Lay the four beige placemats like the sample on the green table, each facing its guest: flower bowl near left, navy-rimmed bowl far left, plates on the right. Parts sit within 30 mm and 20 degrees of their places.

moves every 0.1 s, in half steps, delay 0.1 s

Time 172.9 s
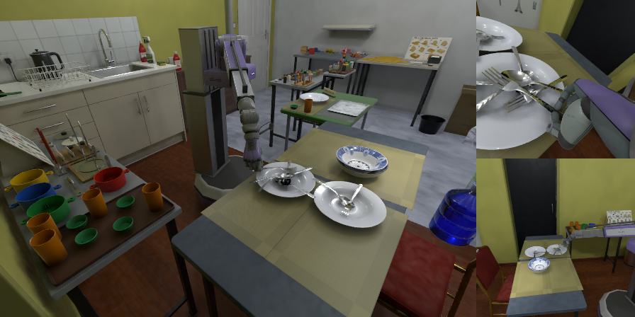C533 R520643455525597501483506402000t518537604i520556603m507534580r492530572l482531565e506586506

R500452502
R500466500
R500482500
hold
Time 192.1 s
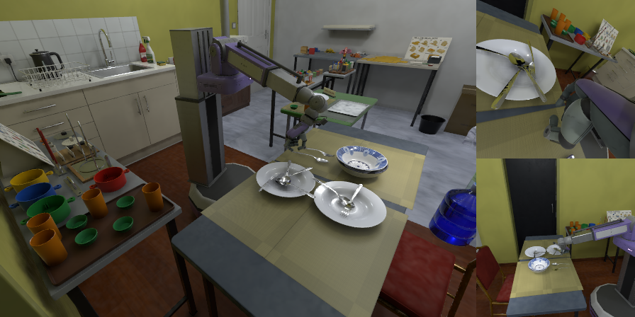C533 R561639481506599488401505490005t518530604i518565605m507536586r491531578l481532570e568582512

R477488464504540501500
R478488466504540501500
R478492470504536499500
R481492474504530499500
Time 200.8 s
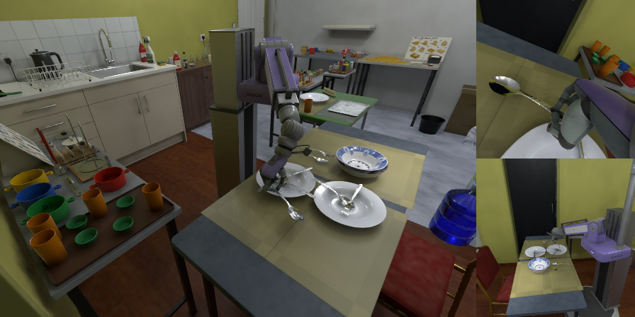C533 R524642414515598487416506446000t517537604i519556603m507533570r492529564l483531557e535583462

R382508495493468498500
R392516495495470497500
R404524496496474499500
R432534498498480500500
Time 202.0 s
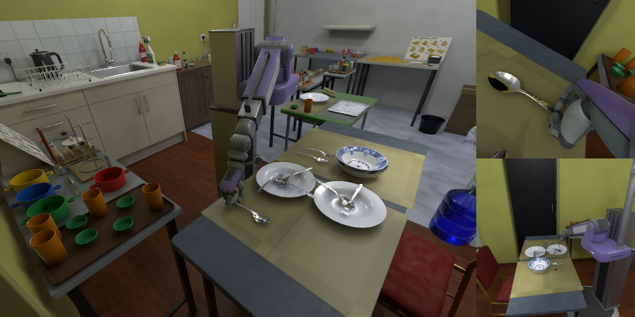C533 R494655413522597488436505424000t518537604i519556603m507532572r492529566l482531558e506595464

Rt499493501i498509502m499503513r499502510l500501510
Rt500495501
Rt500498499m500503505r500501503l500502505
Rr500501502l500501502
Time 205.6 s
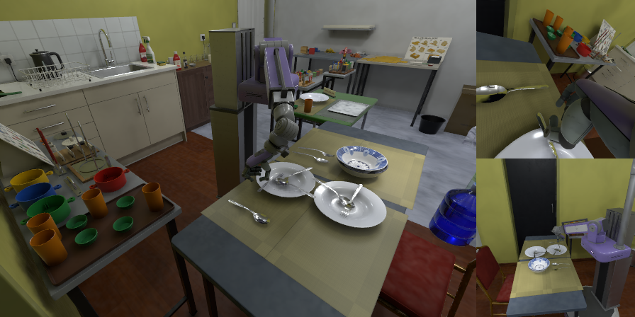C533 R515639429503599489401505510006t518530604i518565605m506537587r491532579l481532571e542580458

R532492521507542496500
R532492521505542497500
R532492523507542496500
R532492523507542496500
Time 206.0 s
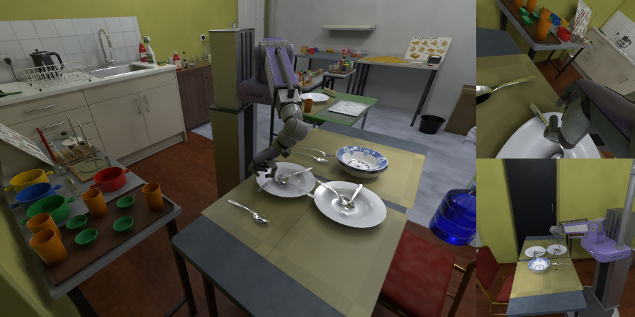C533 R521638433502600492408505538006t518530604i518565605m506537587r491532579l481532571e547579453

R529494520507538494500
R525494517505532495500
R517496512503522497500
R510498508501514498500
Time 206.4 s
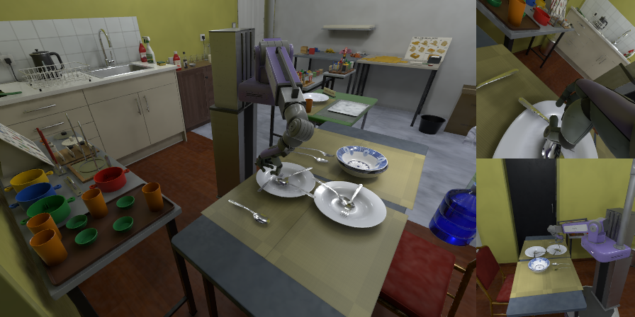C533 R526636437502600495420505560006t518530604i518565605m506537587r491532579l481532571e548578450

R505498505501508498500
hold
hold
hold
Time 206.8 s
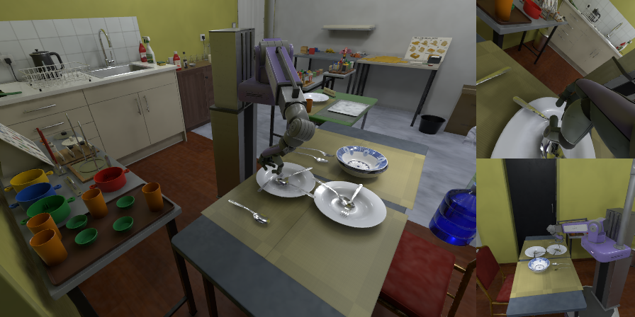C533 R527636438503600495423505564006t518530604i518565605m506537587r491532579l481532571e548578449

R497508497
R494518491500498500500
R488532484500496500500
R485542481500494500500
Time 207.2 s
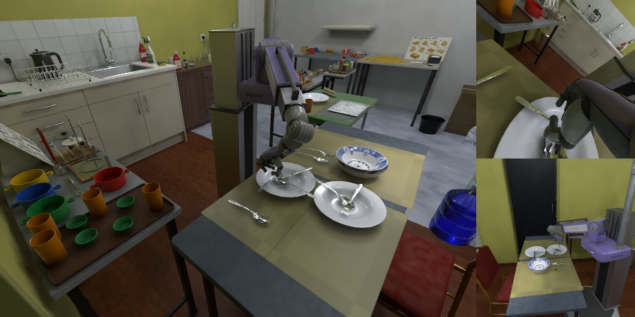C533 R526639436503600496422505563006t518530604i518565605m506537587r491532579l481532571e547581448

R488544484500494500500
R491540490
R497528495
R500518498
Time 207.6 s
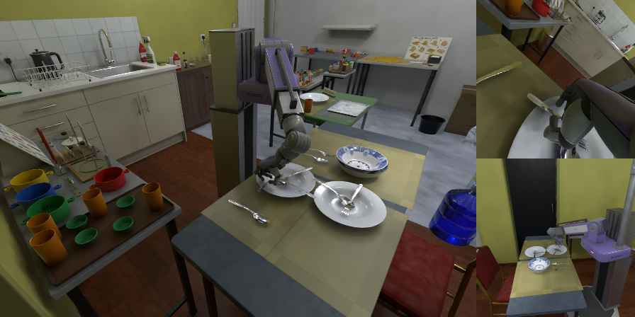C533 R524647434503600496421505561006t518530604i518565605m506537587r491532579l481532571e546586446

hold
hold
hold
Rt500503500i500497500
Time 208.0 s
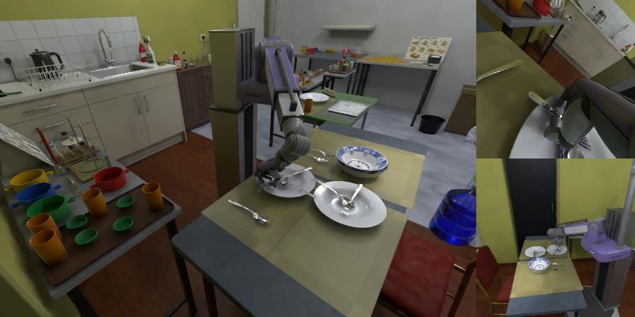C533 R524648434503600496421505561006t518530604i518565605m506537587r491532579l481532571e546588445

R500500502t500505500i500496500
Ri501495500
Rt500503500i501495499
Rt500502500i501495499
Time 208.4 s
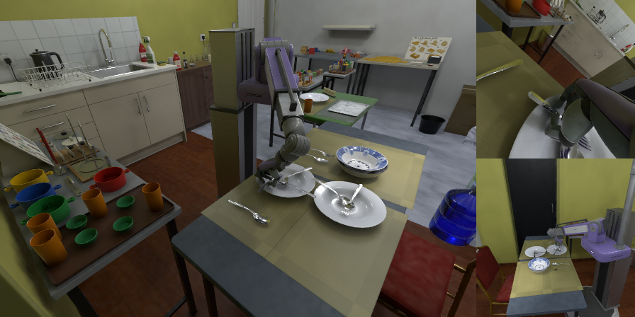C533 R524649434503600496421505561000t518535604i519560604m506537587r491532579l481532571e546588445

Rt500502500i501495499
Rt500502500i501495499
Rt500503500i500496499
Rt500500499i500499499r500500499l501500500
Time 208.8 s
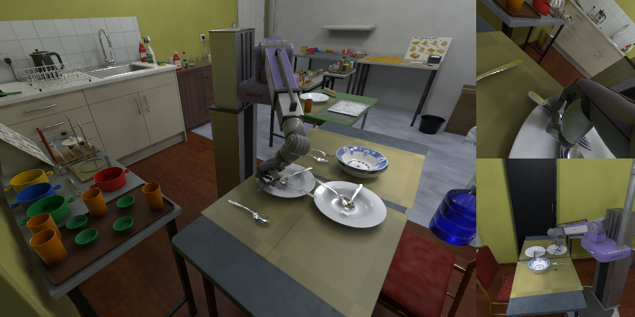C533 R524649434503600496421505561000t518537604i520555604m506537587r491532579l481532571e546588445

Rt500503497i500497497m500499497r500499496l501499498
R500498500t501504497i501496497m500498496l501499496
R500494500m500498496r500499496l501499496
R500486500t500504498m500498496r500499496l501500497
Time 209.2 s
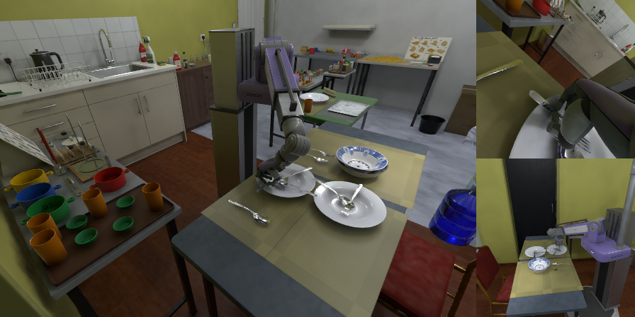C533 R524648434503600496421505561000t518537604i520555603m506535583r491531575l482531567e546588445

R500474500m500499496r500499496l501500497
R500460502r500499496
R500448502
R500448502
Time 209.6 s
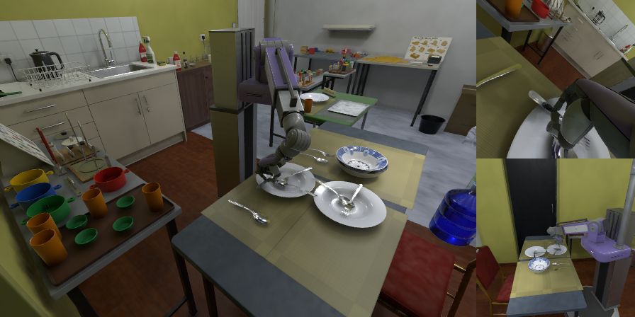C533 R524641434503600496421505561000t518537605i520555603m506534580r492530571l482531564e546582446

R500460500
R500474500
hold
hold
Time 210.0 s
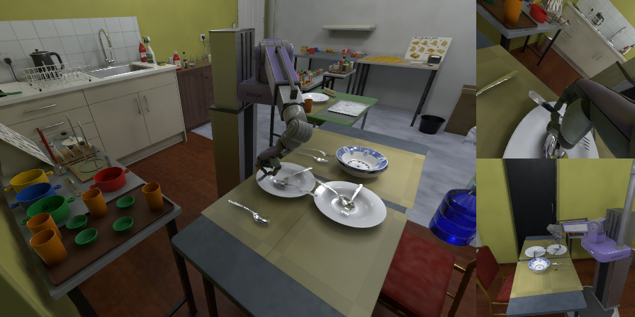C533 R524635434503600496421505561000t518537605i520555603m506534579r492530571l482531564e546577446

hold
R511492504500496500500
R527484508500492500500
R553472514502484500500
R577464521502478500500
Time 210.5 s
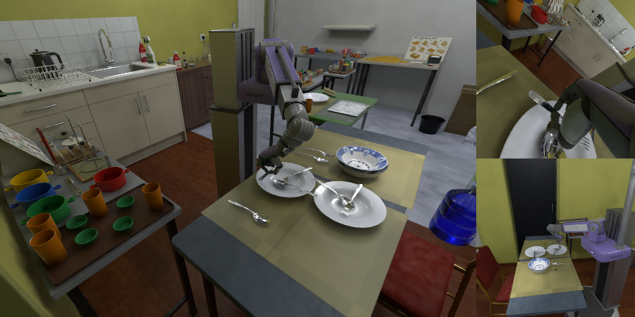C533 R526634434503600496419505559000t518537605i520555603m506534579r492530571l482531564e548576447

R597466526503472497500
R610476529503468497500
R617488532505466497500
R619494531503464497500
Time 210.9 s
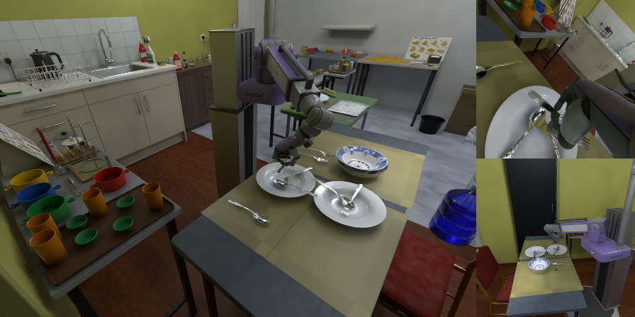C533 R547628439504600499409505541000t518537605i520555603m506534579r492530571l482531564e568571457

R621498533505464497500
R620500531505464497500
R623500532505464497500
R623500532505464497500
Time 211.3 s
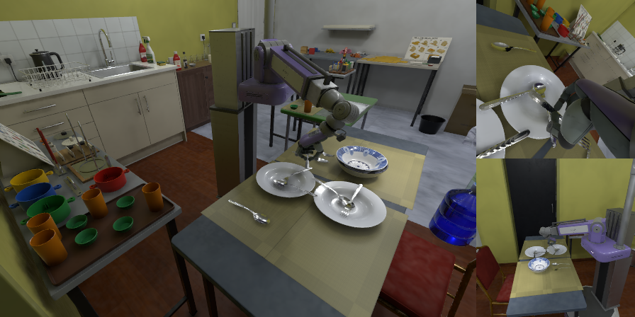C533 R567628445505600503402504521000t518537605i520555603m506534579r492530571l482531564e583570464

R623500532506466499500
R620500531506466499500
R622500530504464499500
R622500530504464499500
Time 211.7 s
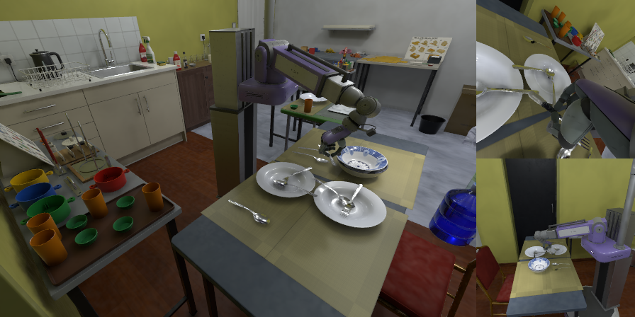C533 R591628451504600507400504498000t518537605i520555603m506534579r492530571l482531564e603571472

R622500530506464499500
R623500532506464499500t499504496i500496498m500499499r500500498
R621500533506464499500
R623500532506464499500
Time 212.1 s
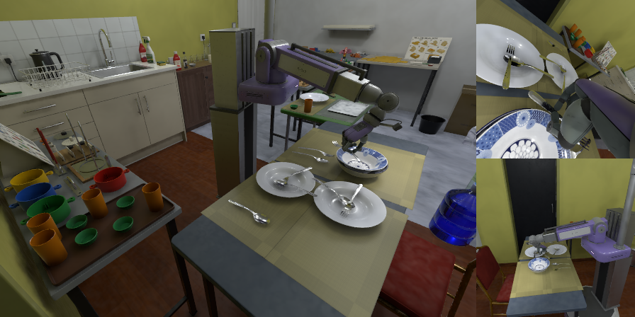C533 R618628458501599511405504470000t518537605i519555603m507534579r492530571l482531563e628571482

R620500531504466499500
R622502530504464499500
R620508529504464501500
R616516528504466501500
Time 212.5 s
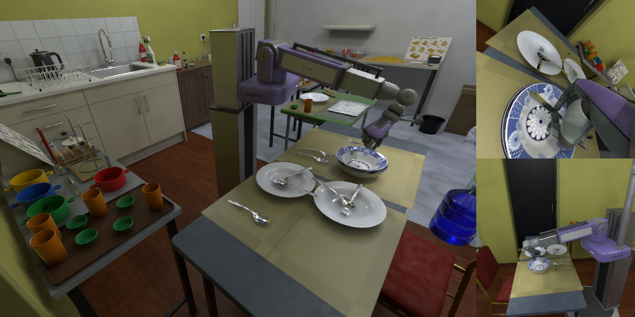C533 R639628463497599513413504451000t517537604i519555603m507533579r492530571l482531563e642571488

R612532529504468501500
R607546528504468501500
R601558525504470501500
R590564524502474500500
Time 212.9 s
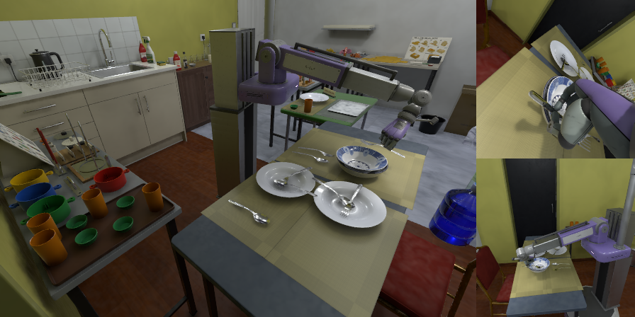C533 R664635469491598515428504431000t517538604i519555603m507533579r492530571l482531563e666579496

R568566519502480500500
R546566512502486500500
R524558505
R506548501
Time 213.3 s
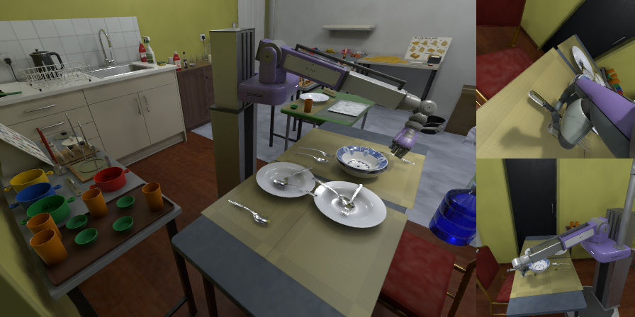C533 R676648472489598515437504423000t517538604i519555603m507533579r492530571l482531563e675591499

R500530500
R496516499500500498500t500503497i501497498r500500499
Rt500501499i500499499
R498500500t500499500i500501500r499500500
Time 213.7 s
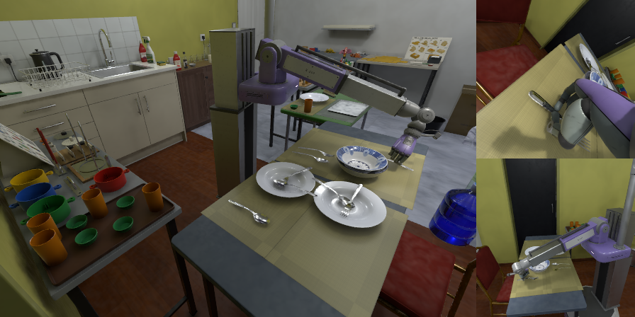C533 R677654473489598515437505422000t518538604i519555603m507533579r492530571l482531563e675595499

Rr499500500
Rt500498500r500500499
Ri500502501r500500499
Rt500496500i499506501m500501503r500501503l500500502
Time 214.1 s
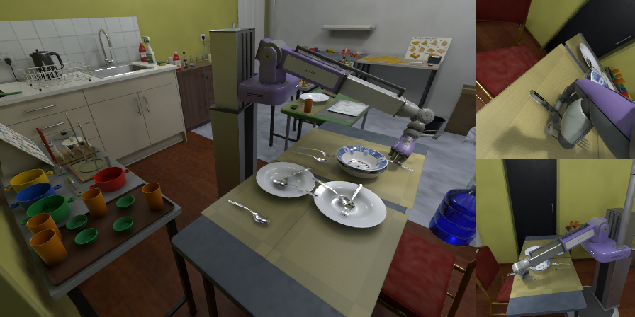C533 R677654473489598515437505422000t518536604i519556603m507533578r492530571l482531563e675595499

Rt500493501i498508502l500500504
Rt500495501i499507501m500501503r500500504l500500505
Rt500499499m500501503r500501503
Rt500501499m500501503r500501503l500501502
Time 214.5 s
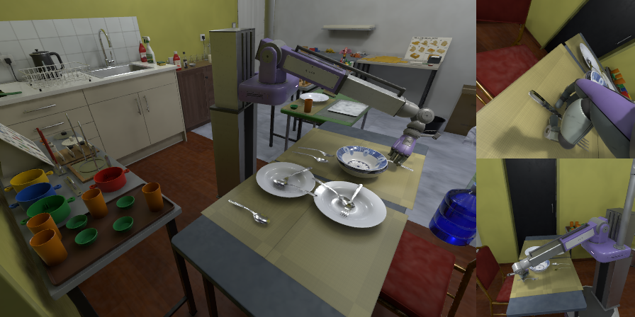C533 R677654473489598515437505422004t518530605i518563605m507534581r492530575l482531567e675595499

Rm500501503l500501502
Rm500501503l500501502
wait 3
R498498499
R496498499
hold
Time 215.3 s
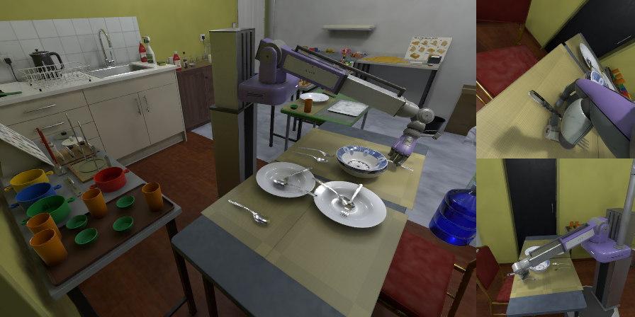C533 R677654473489598515437505422004t518531604i518565605m507536586r492532578l482532570e675595499

hold
hold
R498488499
R498478499
R493464496500498500500
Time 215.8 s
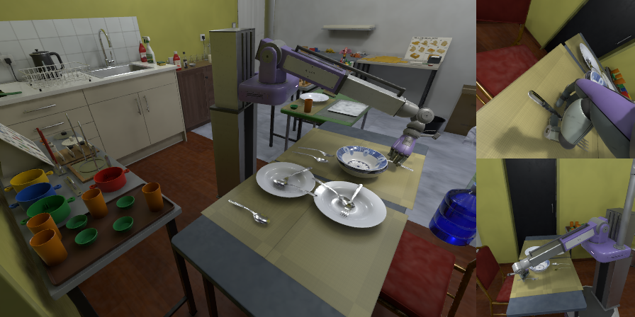C533 R676654473489598515437505422004t518531604i518565605m507536586r492532578l482532570e674594499

R488452493500494500500t500499500
R475440481500486498500
R462436472497478497500
R447442459497468497500
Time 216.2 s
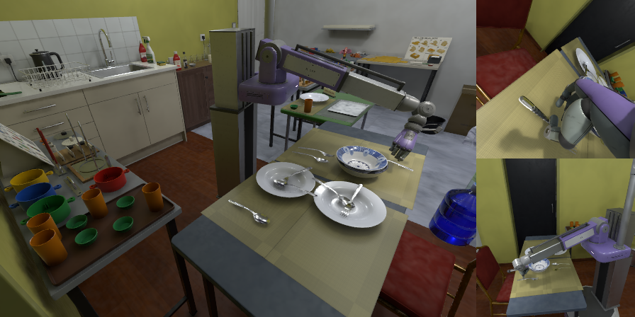C533 R674644470489598514442505419005t518530604i518565605m507536586r492532578l482532570e668584498

R437448453497462497500
R432458446497460497500
R432470446499460494500
R432482446499460494500
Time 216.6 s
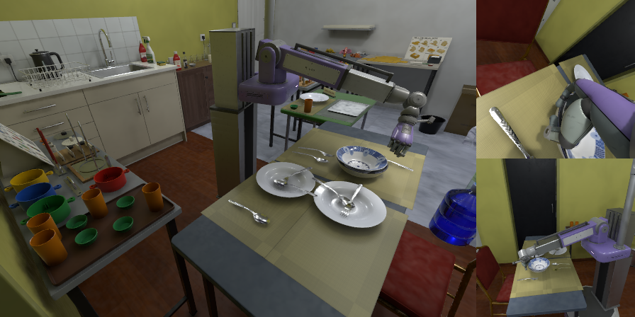C533 R662634461489599510465505407005t518530604i518565605m507536586r492532578l482532570e650576494

R430490449499460494500
R430496447497458495500
R430498447497458495500
R429500445499458494500
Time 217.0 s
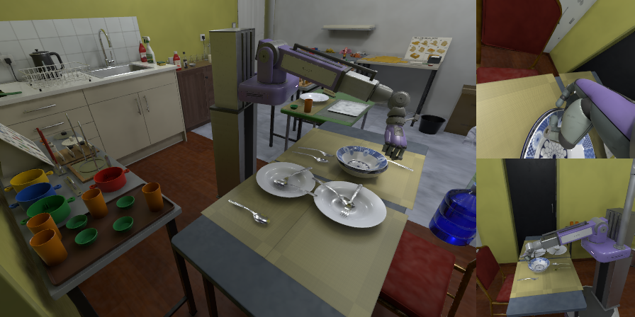C533 R648633450490599506493505400005t518530604i518565605m507536586r492532578l482532570e629575489

R432500446501460494500
R432498446501460494500
R432498446499460494500
R429498445499458494500
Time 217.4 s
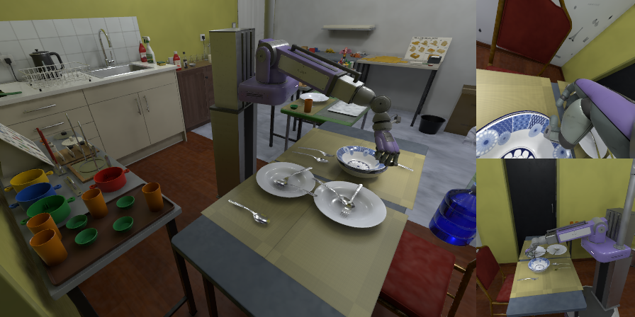C533 R635633440493600504521506402005t518530604i518565605m507536586r492532578l482532570e610574480

R432500446501458496500
R432498446501458496500
R429500445501458496500
R429502445503460495500
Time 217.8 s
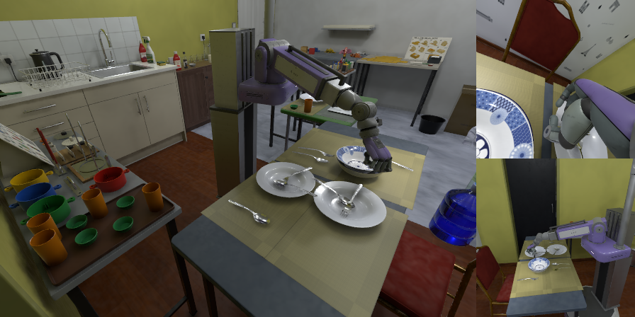C533 R621633429495600503547505412005t518530604i518565605m507536586r492532578l482532570e593574469

R432506446503460495500
R439510453503462497500
R449514459501466498500
R464514470502476500500
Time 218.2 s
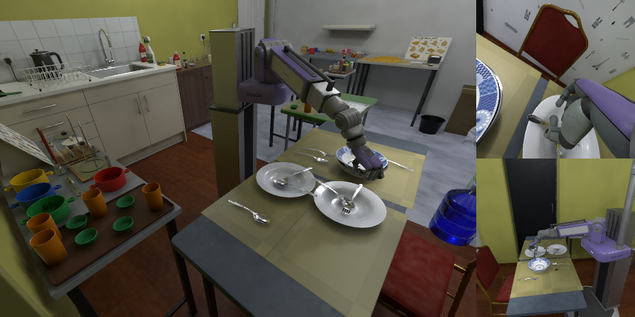C533 R609634419497600504569505428005t518530604i518565605m507536586r492532578l482532570e578576456

R477512483500486500500
R488506493500494500500
hold
R498500500500498500500
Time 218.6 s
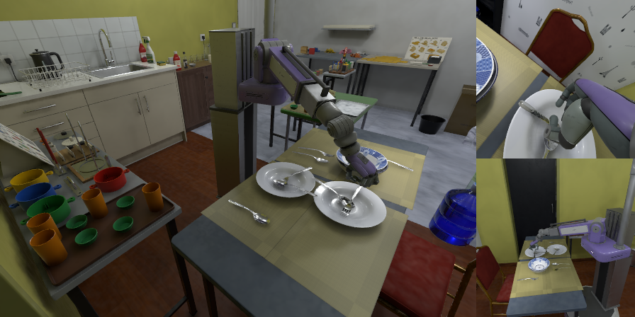C533 R604636416497600504575505434005t518530604i518565605m507536586r492532578l482532570e575578452

hold
hold
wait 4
R502500501
hold
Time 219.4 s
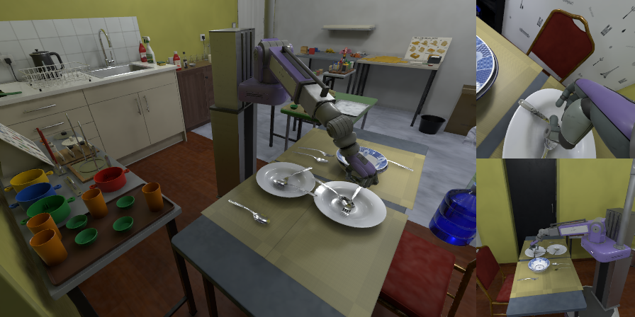C533 R604637416497600504576505435005t518530604i518565605m507536586r492532578l482532570e575578452

hold
R498498500
hold
R500502502
R506510507
R511524514
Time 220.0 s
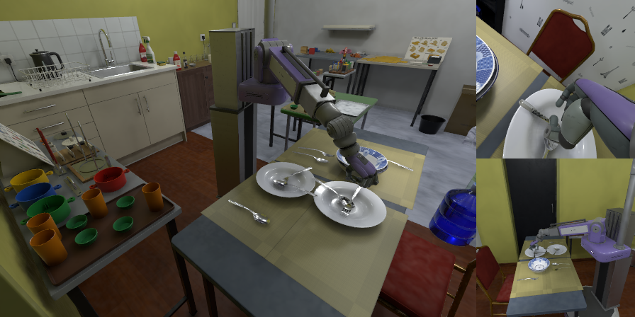C533 R605637416497600504576505435005t518530604i518565605m507536586r492532578l482532570e575579452

R515538521500498500500
R516544523
R512544518500498500500
R509534510
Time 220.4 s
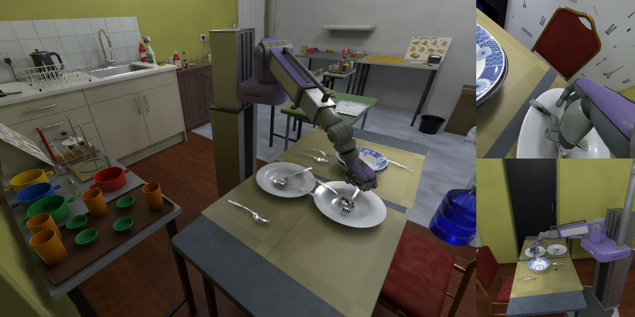C533 R608645420497600505576505435005t518530604i518565605m507536586r492532578l482532570e577584454

R503524503
R500512502
hold
hold
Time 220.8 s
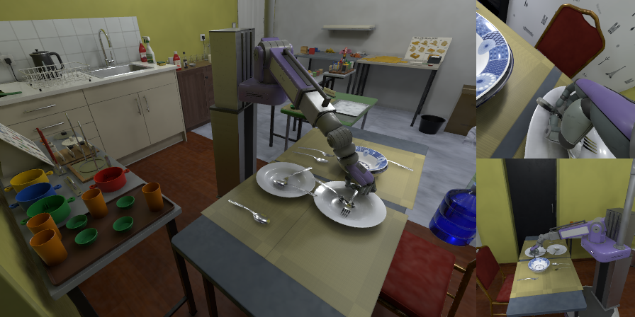C533 R608649420497600504576505436005t518530604i518565605m507536586r492532578l482532570e578588455

Rt500502500i500498500
Rt500505500i500495499
hold
Ri501495499
Rt500502500i501495499
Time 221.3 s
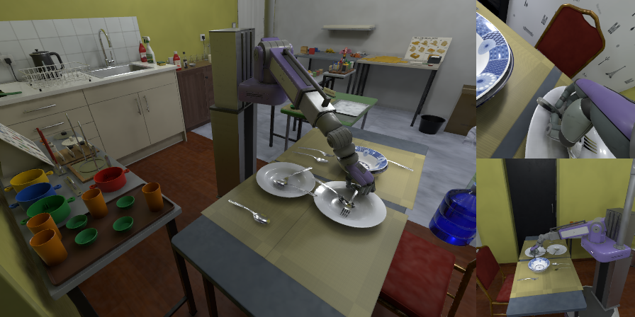C533 R608649420497600504576505436000t518534604i519561604m507536586r492532578l482532570e578588455

Rt500502500
Rt500498500i500499500
Rt500501498i500498499m500500499r500499499l501500500
Rt501504498i501496498m500499497r500499496l501500497
